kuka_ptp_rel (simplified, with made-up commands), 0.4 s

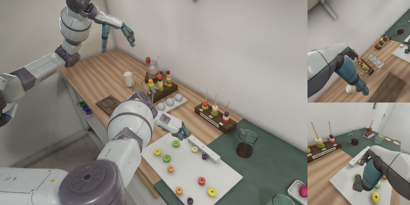R joints 129 34 -105 105 -127 88 -45, 821 -95 75, 25 18 -95, 60 -80 1, 25, tips 24 26 133, 25 89 135, 9 55 92. L joints 113 50 -38 112 68 -112 45, 689 273 398, 0 0 -100, -100 0 0, 119, tips 22 14 152, 30 -130 154, 6 -130 154. Torso joints 364. Base. Camera 584 -700 756, 19 78 -60, 94 -32 -11

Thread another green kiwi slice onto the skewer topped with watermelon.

R: PTP_REL {A1 -0.65, A2 2.37, A3 -0.69, A4 3.96, A5 -1.10, A6 -0.69, A7 -0.29}
R: GRIP(24.5)
